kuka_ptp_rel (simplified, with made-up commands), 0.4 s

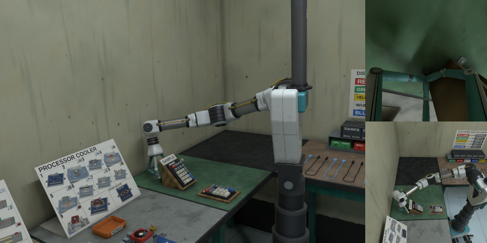R joints 69 17 -70 46 82 -94 -144, 660 -152 -1, -27 19 -94, -95 12 30, 0, tips 0 -5 167, 5 3 167, -6 3 167. Torso joints 386. Base. Camera -156 1266 724, 42 -88 -24, -91 -42 -6

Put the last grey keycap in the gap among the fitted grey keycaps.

PTP_REL {A1 -0.26, A2 -0.89, A3 -0.15, A4 -2.32, A5 -0.31, A6 0.73, A7 -1.48}
GRIP(0.2)
